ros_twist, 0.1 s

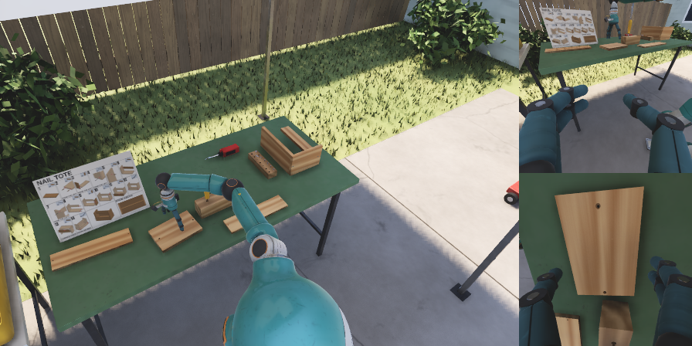R 511 -542 79, -7 5 -100, 70 -71 -9, 126, tips 0 -72 145, 12 71 146, -12 71 147. L 474 210 94, 13 -96 -26, -99 -13 -4, 50, tips 0 34 146, 12 -33 146, -12 -33 146. Base. Camera 94 464 1359, 3 -73 -68, -100 -8 5

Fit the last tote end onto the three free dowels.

right_twist: {linear: {x: 0.008, y: 0.006, z: -0.009}, angular: {x: 0.00, y: 0.00, z: 0.00}}
right_gripper: {position: 0.126}
right_thumb: {thumb_x: 0.000, thumb_y: 0.000, thumb_z: 0.000}
right_index: {index_x: 0.000, index_y: 0.000, index_z: 0.000}
right_middle: {middle_x: 0.000, middle_y: 0.000, middle_z: 0.000}
left_twist: {linear: {x: 0.000, y: 0.000, z: 0.000}, angular: {x: 0.00, y: 0.00, z: 0.00}}
left_gripper: {position: 0.050}
left_thumb: {thumb_x: 0.000, thumb_y: 0.000, thumb_z: 0.000}
left_index: {index_x: 0.000, index_y: 0.000, index_z: 0.000}
left_middle: {middle_x: 0.000, middle_y: 0.000, middle_z: 0.000}
cmd_vel: {linear: {x: 0.000, y: 0.000}, angular: {z: 0.00}}
